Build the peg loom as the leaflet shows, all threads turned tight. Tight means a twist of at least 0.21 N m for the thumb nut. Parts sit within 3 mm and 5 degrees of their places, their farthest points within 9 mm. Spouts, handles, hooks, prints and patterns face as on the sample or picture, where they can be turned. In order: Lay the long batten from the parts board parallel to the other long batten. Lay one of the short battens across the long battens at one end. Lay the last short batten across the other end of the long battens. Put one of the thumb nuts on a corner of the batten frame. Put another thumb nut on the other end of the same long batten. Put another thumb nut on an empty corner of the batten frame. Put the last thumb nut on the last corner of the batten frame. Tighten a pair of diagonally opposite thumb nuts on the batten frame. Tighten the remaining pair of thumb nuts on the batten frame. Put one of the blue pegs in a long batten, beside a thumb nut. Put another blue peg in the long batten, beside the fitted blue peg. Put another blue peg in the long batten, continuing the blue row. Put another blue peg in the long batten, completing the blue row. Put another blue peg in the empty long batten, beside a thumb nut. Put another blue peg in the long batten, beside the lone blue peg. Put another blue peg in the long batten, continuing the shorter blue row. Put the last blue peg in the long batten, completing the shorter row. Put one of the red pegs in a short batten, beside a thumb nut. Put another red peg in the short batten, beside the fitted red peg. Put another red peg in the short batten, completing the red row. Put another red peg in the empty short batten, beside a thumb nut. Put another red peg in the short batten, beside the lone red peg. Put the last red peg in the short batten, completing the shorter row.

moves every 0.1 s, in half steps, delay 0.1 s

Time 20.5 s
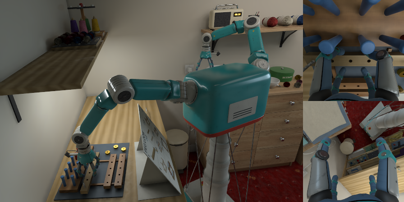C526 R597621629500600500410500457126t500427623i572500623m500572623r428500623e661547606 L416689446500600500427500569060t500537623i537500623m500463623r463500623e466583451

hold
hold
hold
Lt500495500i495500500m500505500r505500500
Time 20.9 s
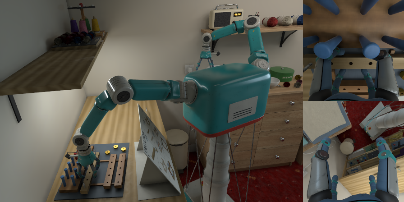C526 R597620629500600500410500457126t500427623i572500623m500572623r428500623e661547606 L416690446500600500428500569060t500537623i537500623m500463623r463500623e465584452

L502498500500502500500
L502498500500500500500t500495500i495500500m500505500r505500500
L500498500t500494500i495500500m500505500r505500500
Lt500494500i495500500m500505500r505500500
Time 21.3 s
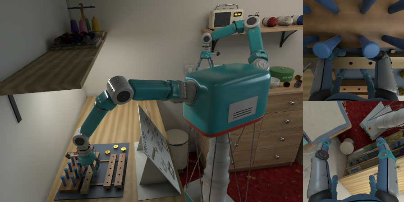C526 R597621629500600500410500457126t500427623i572500623m500572623r428500623e661547606 L416690446500600500428500569052t500533623i533500623m500468623r468500623e465584452

Lt500494500i495500500m500505500r505500500
Lt500495498i494500498m500507498r507500498
L500496500t500487495i481500493m500519493r519500493
L500482500t500479490i471500485m500530485r530500485e504490499
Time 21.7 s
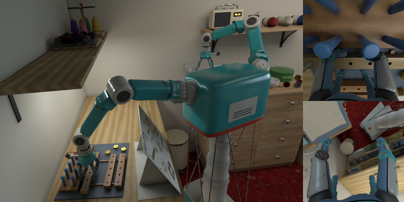C526 R597621629500600500410500457126t500427623i572500623m500572623r428500623e661547606 L416690446500600500427500569046t500529624i530500623m500470624r470500624e465584452

L502464500t500477489i469500484m500532483r532500483
L506448509r531500484
L505444528m500530485
L511462553t500479490
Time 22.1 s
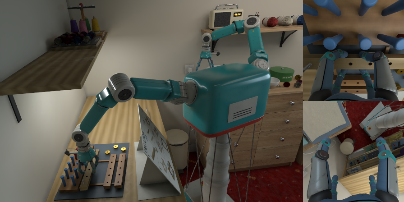C526 R597621629500600500410500457126t500427623i572500623m500572623r428500623e661547606 L416684447500600500427500569042t500527623i528500622m500472622r472500622e468580450

L518484580
L522496596500498500500
L523496602
L524496605502498500500
